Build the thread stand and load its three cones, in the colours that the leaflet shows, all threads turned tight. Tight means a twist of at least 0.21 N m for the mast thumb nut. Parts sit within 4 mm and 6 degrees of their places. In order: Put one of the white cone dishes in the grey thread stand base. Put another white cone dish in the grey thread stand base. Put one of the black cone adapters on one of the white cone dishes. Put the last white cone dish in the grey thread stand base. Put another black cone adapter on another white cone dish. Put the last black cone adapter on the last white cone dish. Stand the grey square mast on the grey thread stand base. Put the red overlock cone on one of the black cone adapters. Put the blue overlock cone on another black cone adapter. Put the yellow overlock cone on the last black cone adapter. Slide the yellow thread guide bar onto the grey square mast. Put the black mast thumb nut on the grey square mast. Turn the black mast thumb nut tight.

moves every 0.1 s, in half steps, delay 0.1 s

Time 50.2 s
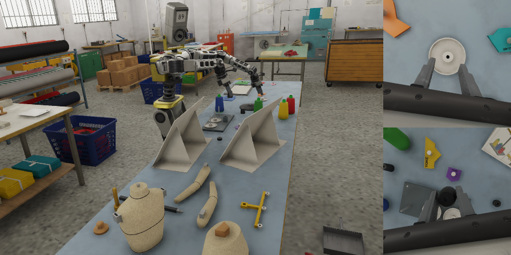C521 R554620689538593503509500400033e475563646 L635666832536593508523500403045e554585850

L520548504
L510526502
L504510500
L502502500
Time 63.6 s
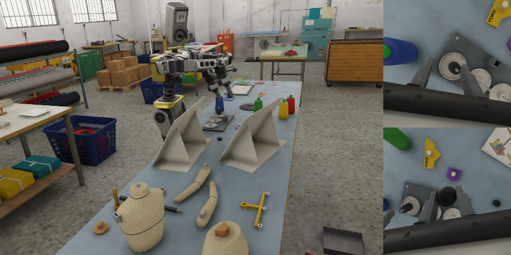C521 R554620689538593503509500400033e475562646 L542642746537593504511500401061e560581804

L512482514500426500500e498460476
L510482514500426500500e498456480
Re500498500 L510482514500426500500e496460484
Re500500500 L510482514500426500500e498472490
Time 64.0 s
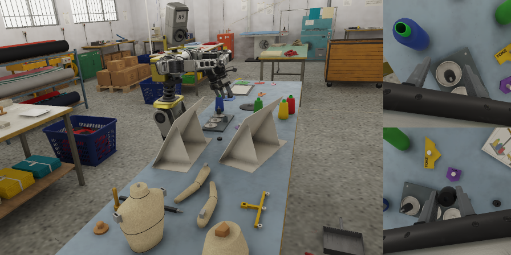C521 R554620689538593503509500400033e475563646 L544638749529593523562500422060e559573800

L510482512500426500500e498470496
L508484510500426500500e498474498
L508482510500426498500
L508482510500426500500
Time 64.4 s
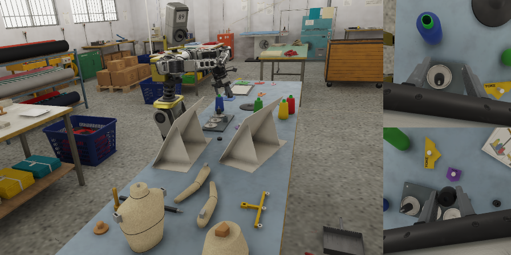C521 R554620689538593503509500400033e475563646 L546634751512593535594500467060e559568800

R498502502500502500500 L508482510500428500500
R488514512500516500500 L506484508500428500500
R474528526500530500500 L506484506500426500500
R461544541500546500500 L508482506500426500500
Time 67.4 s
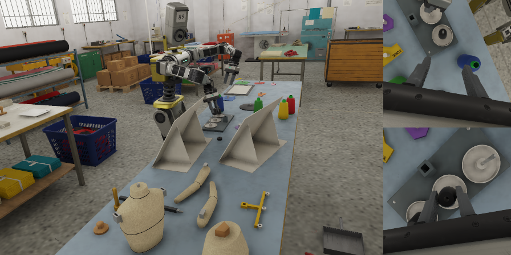C521 R530658713523593471422500438033e501583663 L556618754467593481451500587060e560565835

R500534500
R500522500
hold
hold
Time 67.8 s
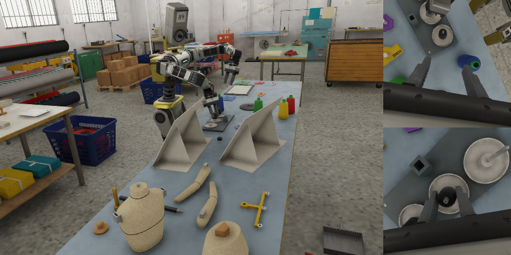C521 R530663713523593471422500438033e501586664 L556618754467593481451500587060e560565835

R500500500
hold
R500500500500500500518
hold
R498494502
R492466510
R484432520
R482394524e510444502
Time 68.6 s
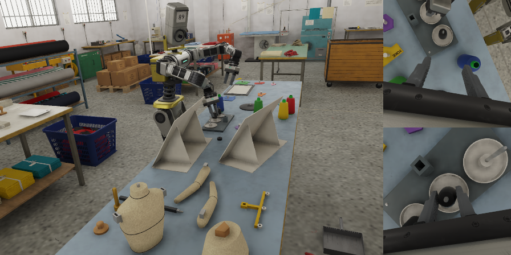C521 R529658714523593471422500438051e502583664 L556618754467593481451500587060e560565835

R486376518e508426500
R492390510
R498420502
R500458498
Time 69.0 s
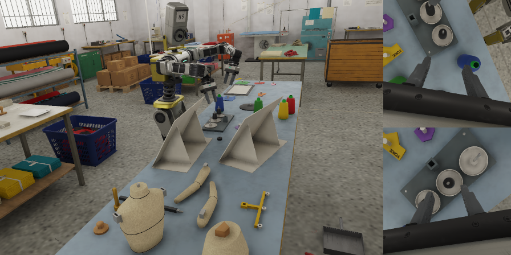C521 R526635718524593471422500437051e502570663 L556618754467593481451500587060e560565835

R500486498
hold
hold
hold
B500500497
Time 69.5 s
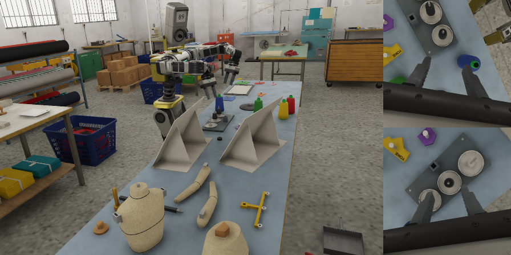C521 R526631717523593471422500437051e502569663 L556618754467593481451500587060e560565835

B500500491
B499500483
R500500500 B499500477
B499500470
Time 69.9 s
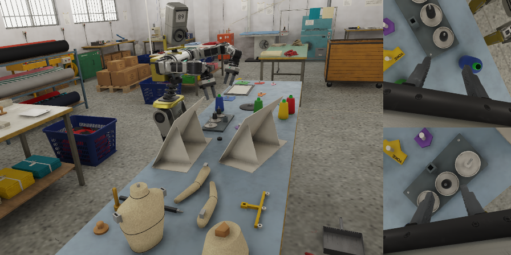C521 R523631714522593470419500441051e497569661 L555618750467593483455500589060e562565830

B499500464
L500500498 B499500458
B499500453
B499500447
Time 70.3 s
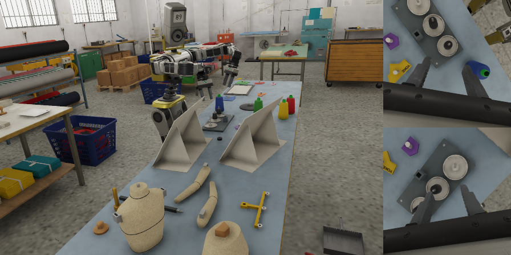C521 R516631707518593467413500452051e482569657 L551618738465593487467500594060e568565817

B498500441
R498500498 B498500437
B498500433
B498500429
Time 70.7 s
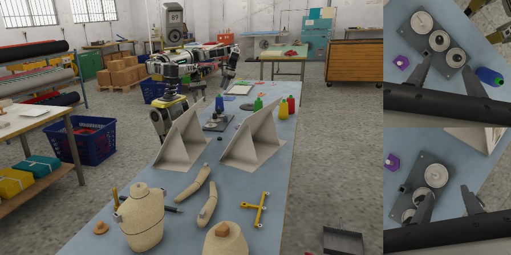C521 R501631697511593465405500469051e459569655 L542618721463593494485500599060e574565795

B498500425
B498501422
B498501420
L500500500 B497500418
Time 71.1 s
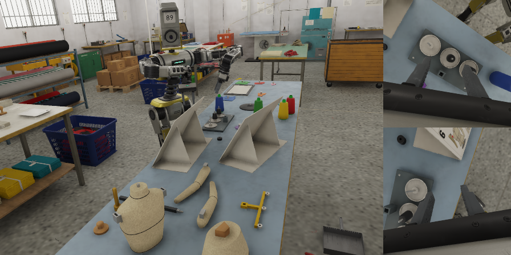C521 R482631689503593463400500492051e431569658 L527618702463593503508500600060e575565767

B497500417
B498500416
B498500415
L500500500 B498500416
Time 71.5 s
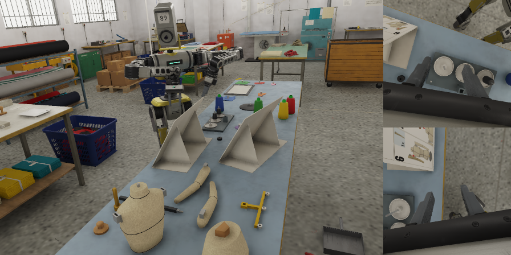C521 R459631686493593463402500517051e402569668 L506618687465593512533500594060e569565738

L498500500 B498500417
B498500418
B497500420
B497500423
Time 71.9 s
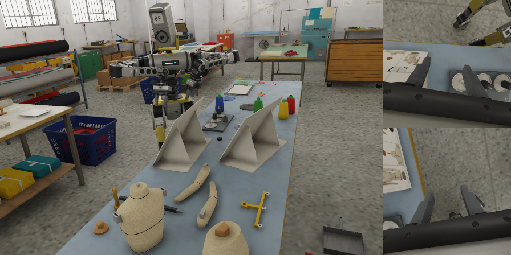C521 R436632688485593466409500541051e377569685 L483618678469593521556500583060e556565711

B498500426
B498501429
B498501432
B498500437
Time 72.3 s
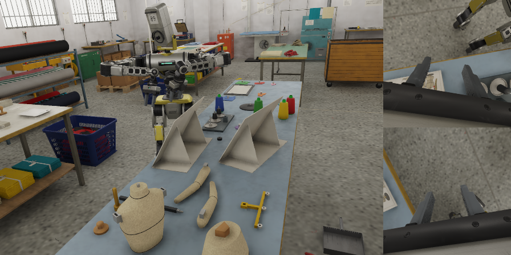C521 R418632695478593470420500560051e359569705 L461618675474593527572500569060e540565691

B499500442
B499500448
L502500500 B499500453
R502500500 B499500459
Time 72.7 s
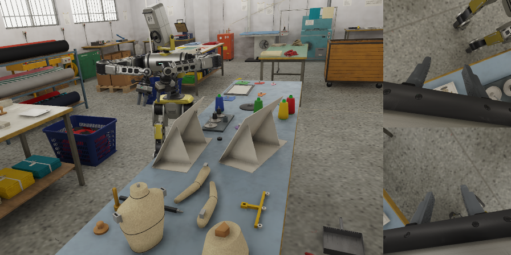C521 R405631702473593474431500572051e349569722 L445618676479593531583500556060e525565679

B499500465
B499500471
B499500477
L502500500 B499500484
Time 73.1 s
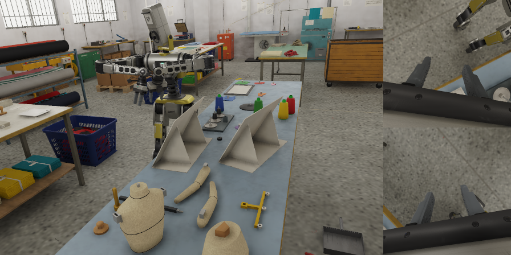C521 R399632707471593477438500578051e345569732 L435618677482593533587500548060e516565673

R502500498 B500500491
L502500498
B504500500
B509500501
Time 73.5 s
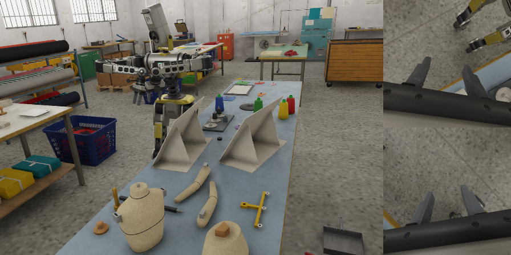C521 R398631708470593477439500579051e344569733 L434618677482593533588500547060e515565672

B515500500
B520500500
B525500500
B530500500
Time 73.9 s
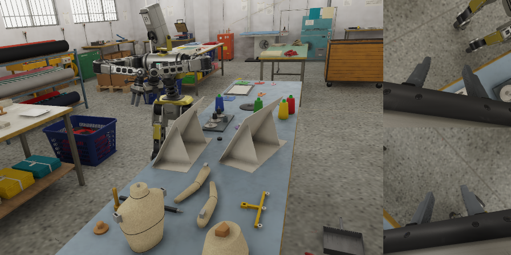C521 R395631700470593477439500579051e341569725 L431618669482593533588500547060e512565664

B534500500
B539500500
B544500501
B548500501
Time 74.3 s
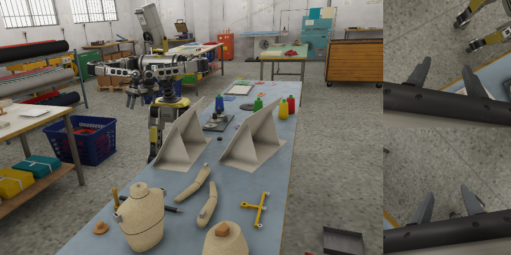C521 R389631684470593477439500579051e335569709 L425618654482593533588500547060e506565649

B552500500
B555500500
B559500500
B562500501
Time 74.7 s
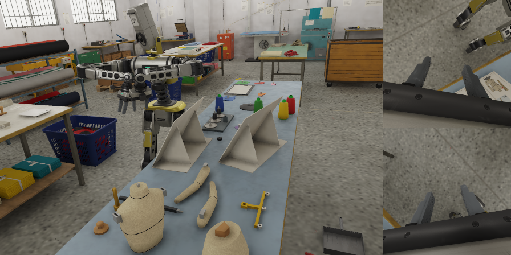C521 R381631662470593477439500579051e327569687 L417618631482593533588500547060e497565626

B565500501
B567500501
B569500500
B571500500
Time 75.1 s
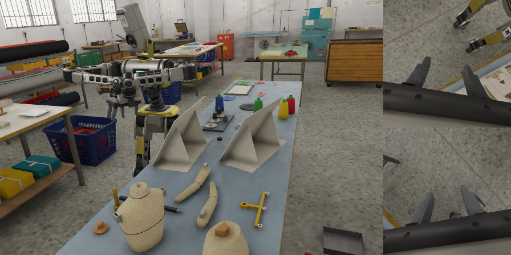C521 R370631634470593477439500579051e316569660 L406618604482593533588500548060e487565599

B573500500
B574500501
B574500501
B574500501
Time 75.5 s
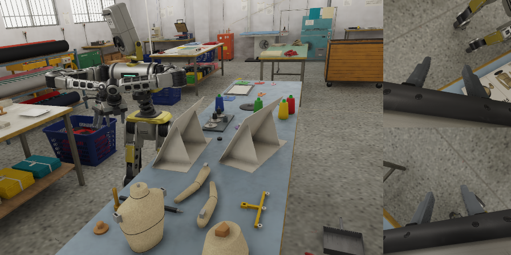C521 R359632604471593477439500579051e305569629 L395618574482593533588500548060e476565569

B574500500
B574500500
B573500501
B571500501
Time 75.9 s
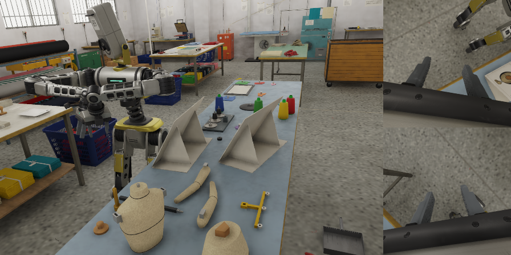C521 R347632574471593477438500579051e293569599 L383618544482593533588500548060e464565539

B570500501
B568500500
B566500500
B563500500
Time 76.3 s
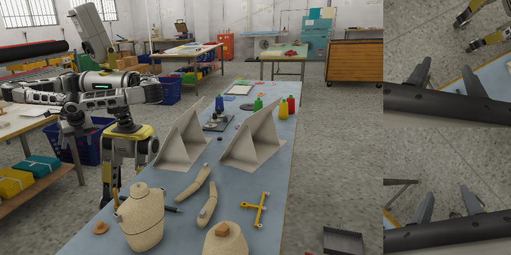C521 R337632546471593477438500579051e283569571 L373618516482593533588500548060e454565512

B560500501
B556500501
B553500501
B549500500
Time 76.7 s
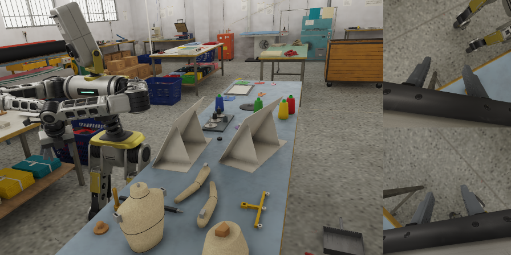C521 R328632523471593477438500579051e274569547 L364618492482593533588500548060e445565488

B545500500
B540500500
B536500500
B531500500
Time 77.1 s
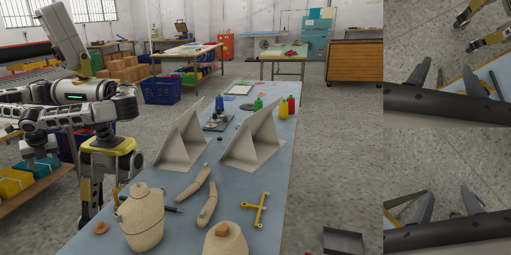C521 R322632506471593477438500579051e268569531 L358618475482593533588500548060e439565471

B526500501
B521500501
B516500500
B511500500
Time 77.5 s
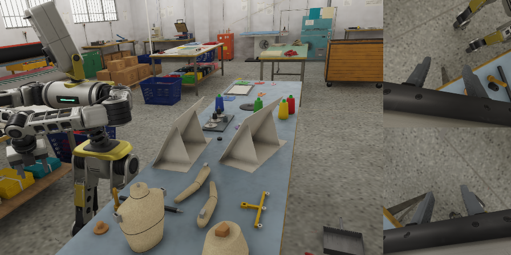C521 R318632497471593477438500579051e264569521 L355618466482593533588500548060e436565463

hold
B501500502
B500500509
B500500519
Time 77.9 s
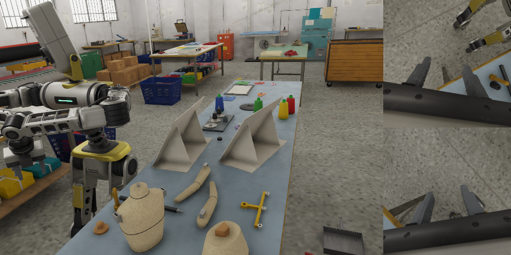C521 R319631495471593477437500578051e264569519 L355618465481593532587500549060e436565462

B500500529
L502500500 B500500538
B500500546
L502500500 B500500553
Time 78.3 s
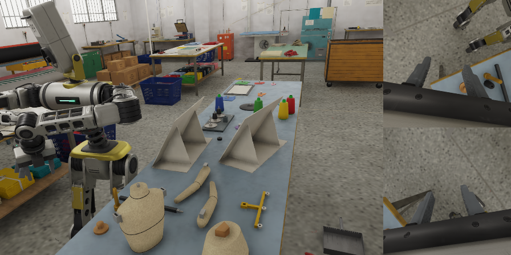C521 R327632489474593474429500570051e270569508 L367618464478593530581500558060e447565470

B501500560
R502500500 B501500567
B500500572
B500500575
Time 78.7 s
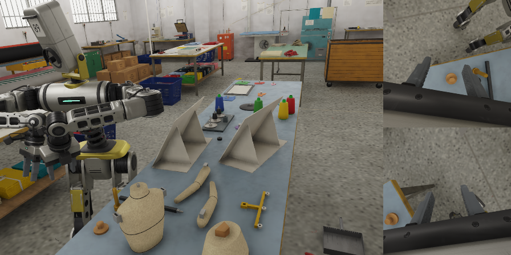C521 R343632482479593469417500555051e284569488 L387618464472593525568500573060e465565486

B500500578
R500500500500498500500 L500500500 B500500581
B500500581
B500500580
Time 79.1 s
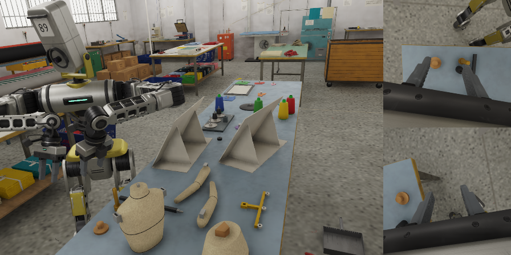C521 R364632477488593465405500533051e305569469 L411618471467593518548500588060e481565511

B500500579
B500500577
B500500573
B500500567
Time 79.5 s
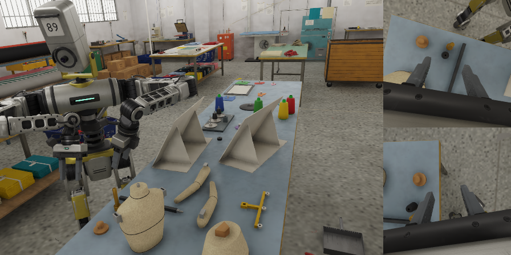C521 R385632477496593463400500510051e329569456 L432618482464593510527500596060e491565537

B500500561
B500500555
B500500548
B500500539
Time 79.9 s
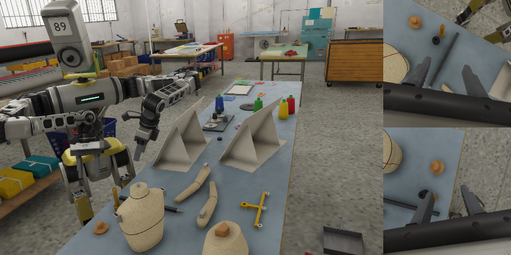C521 R399632481502593463400500493051e348569450 L445618494463593503510500600060e494565558

B500500530
R498500498 L498500498 B500500521
B500500512
R498500500500502500500
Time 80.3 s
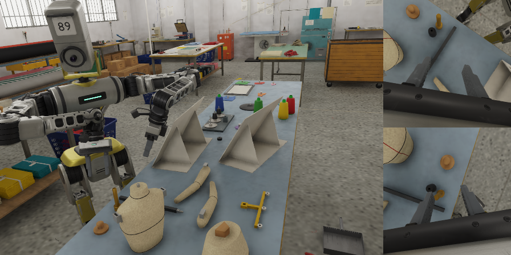C521 R405631482505593463401500486051e356569448 L449618499462593501503500600060e494565566

hold
R500500500
hold
hold
R498502506510488502500 L488522492
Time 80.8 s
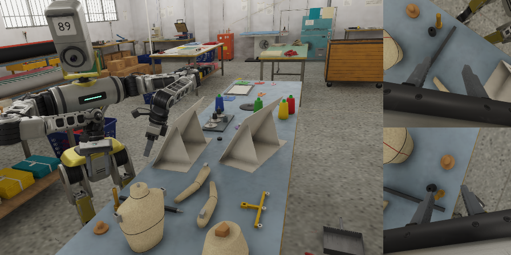C521 R405631482505593463401500487051e356569448 L449618498462593501503500600060e494565566

R494504512522472506500 L476546480
R488504518534458509500 L462568471
R484504522540450513500 L453582465
R482504524542448519500 L449592463
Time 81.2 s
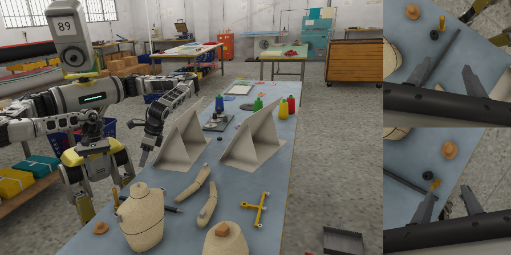C521 R402632486505599486409499459051e345571446 L442631493462593501503500600060e491571558

R482504522540446523500 L449594461
R480502522538444527500 L449592461
R476500520535446531500 L453586465
R476500518531446534500 L464568473
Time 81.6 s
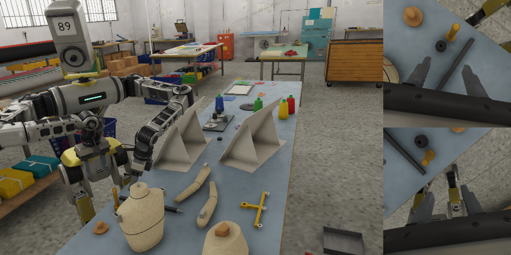C521 R398633491484598514432499426051e345574446 L431651484462593501503500600060e483582546

R476500514527448534500 L476548480
R480498512518458530500 L488524490
R486498508510470522500
R492500504504484512500
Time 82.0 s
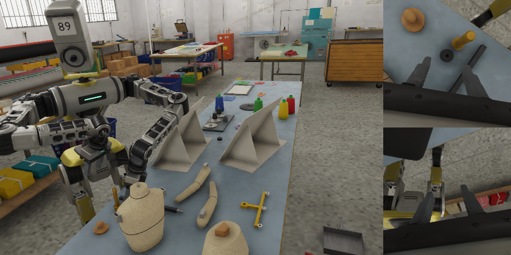C521 R394632494459589519459500409051e354576448 L427658482462593501503500600060e480586543

R496500500502496504500
hold
hold
L486534498
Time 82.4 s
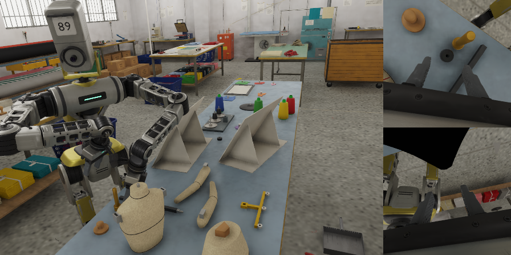C521 R393632494457588519461500408051e354577448 L427658482463593501503500600060e480585543

L472566498
L472568500
L480548500
L490526500
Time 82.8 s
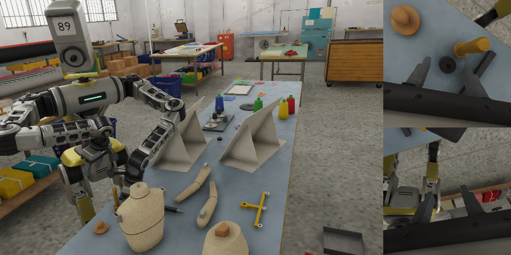C521 R393632494457588519461500408051e354577448 L422670482462593501503500600060e475593540

L496510502
L500502500
hold
L500500500500500500460
L500500500500500500460
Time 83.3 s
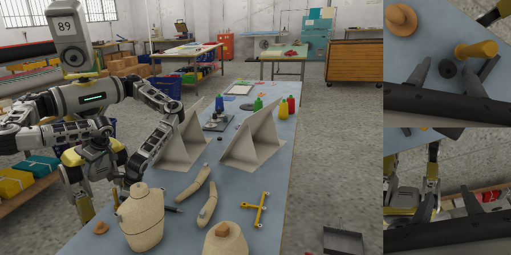C521 R393632494457588519461500408051e354577448 L422672482463593501503500600060e475593540

L500500500500500500460
L500500500500500500469
hold
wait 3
L502468504500502500500
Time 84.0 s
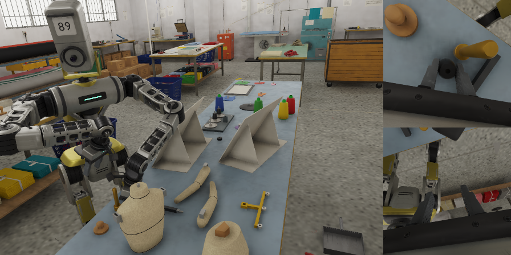C521 R393632494457588519461500408051e354577448 L422672482462593501503500600031e475594540

L508438510500510500500
L529430532500536500500
L547434553500560500500
L557432557500572498500
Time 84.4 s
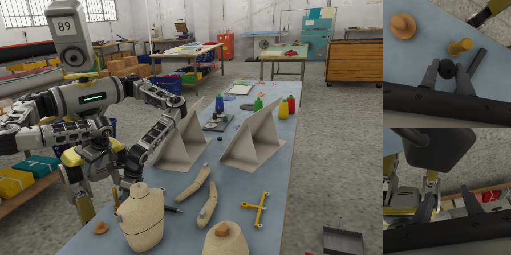C521 R393632494457588519461500408051e354577448 L426660487464593507521501598031e481586544

L559428551502574498500
L559422539502574498500
L560414529500576500500
L560402511500576500500
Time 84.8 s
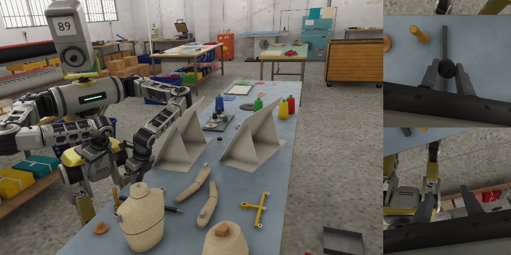C521 R393632494457588519461500408051e354577448 L438643497474593524569501572031e484576547

L560394497500574498500
L556398491500574498500
L554408493500574500500e484432490
L552426499498574500500e486430496
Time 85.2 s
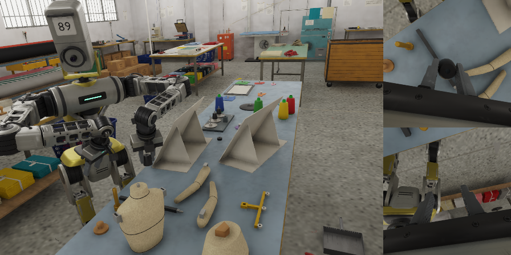C521 R393632494457588519461500408051e354577448 L451622496491594534597501525031e482563545

L550444503496574498500e492434510
L550460505498574498500e492440514
L556466499500574500500e496454518
L560470493500574500500e502472518
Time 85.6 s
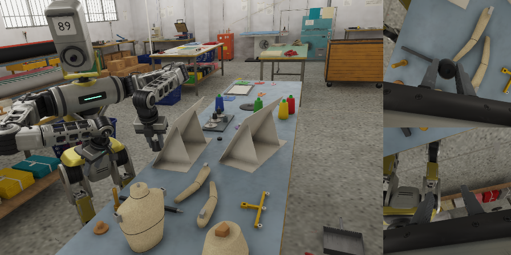C521 R393632494457588519461500408051e354577448 L462610497510594532595500470031e481550547

L564470487500572500500e506484518
L566470483502572500500e506488516
L568470479502574498500
L568472477500574498500
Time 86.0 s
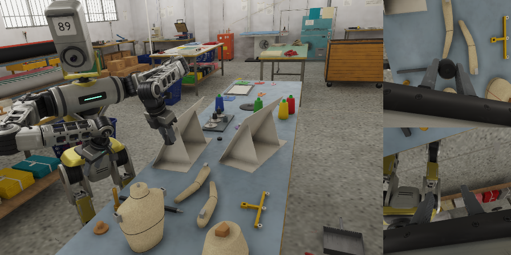C521 R393632494457588519461500408051e354577448 L476603494525594522566500424031e482547551

L568472475500574498500
L568470473500574498500
R506500500500500500489 L568470473500574496500
R532492501e530490508 L568470473500574496500
